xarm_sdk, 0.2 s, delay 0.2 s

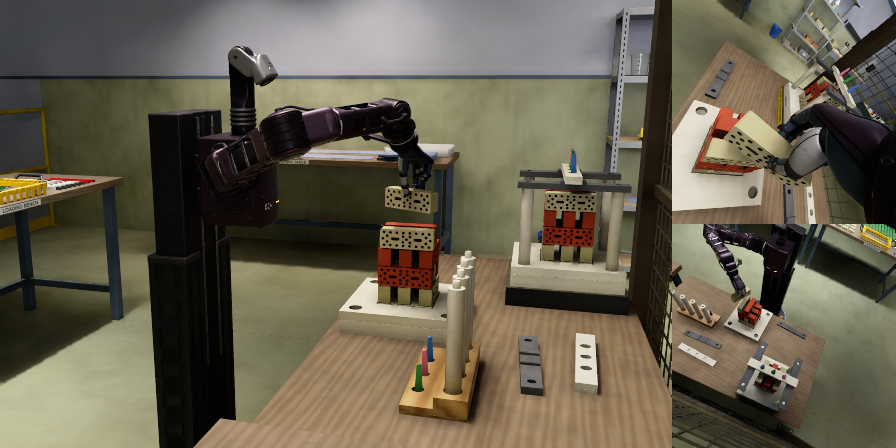R 489 -61 332, 0 -1 -100, 42 91 -1, 24, tips 12 21 104, 19 58 105, 6 58 105, -8 35 47, -18 35 43. Base. Camera 750 -1594 586, -27 94 -21, 96 28 0
arm.set_servo_cartesian([488.8, -60.6, 332.5, -179.6, 0.3, 155.3])
arm.set_gripper_position(257)
arm.move_thumb(12.4, 20.7, 104.3)
arm.move_index(19.4, 57.6, 105.2)
arm.move_middle(5.5, 57.7, 105.2)
arm.move_ring(-8.4, 35.3, 47.3)
arm.move_little(-18.2, 35.3, 42.7)
base.move(0.0, 0.0, 0.0)

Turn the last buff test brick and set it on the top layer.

arm.set_servo_cartesian([482.5, 21.8, 316.0, -180.1, 0.3, 173.4])
arm.set_gripper_position(99)
arm.move_thumb(14.6, 45.4, 96.0)
arm.move_index(18.2, 44.1, 101.4)
arm.move_middle(4.9, 45.2, 100.6)
arm.move_ring(-8.6, 35.5, 47.2)
arm.move_little(-17.6, 34.5, 43.3)
base.move(-0.1, -0.2, 0.0)
